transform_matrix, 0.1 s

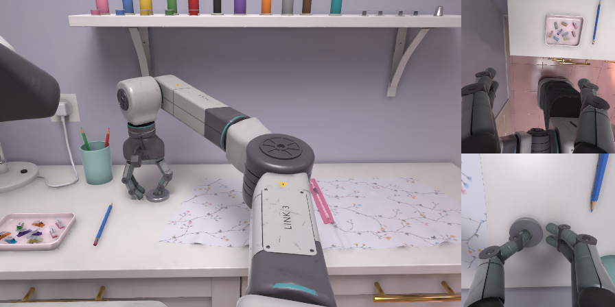R 780 -41 18, 6 0 -100, 0 100 0, 25, tips 0 -21 145, 12 21 147, -12 20 147. L 489 271 256, 18 0 -98, 0 -100 0, 126, tips 0 75 145, 12 -74 147, -12 -74 147. Camera 13 -216 433, 92 -2 -38, -2 -100 0
right matrix: -0.998 -0.002 0.062 0.780 -0.002 1.000 -0.004 -0.041 -0.062 -0.004 -0.998 0.018; gripper: 0.025; thumb: 0.000 -0.021 0.145; index: 0.012 0.021 0.147; middle: -0.012 0.020 0.147
left matrix: 0.985 -0.001 0.175 0.489 0.000 -1.000 -0.005 0.271 0.175 0.005 -0.985 0.256; gripper: 0.126; thumb: 0.000 0.075 0.145; index: 0.012 -0.074 0.147; middle: -0.012 -0.074 0.147

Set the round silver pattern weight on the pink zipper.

right matrix: -1.000 -0.003 0.018 0.778 -0.003 0.999 -0.033 -0.053 -0.018 -0.033 -0.999 0.017; thumb: 0.000 -0.022 0.146; middle: -0.012 0.021 0.147
left matrix: 0.984 -0.001 0.175 0.488 0.000 -1.000 -0.003 0.271 0.175 0.003 -0.984 0.256
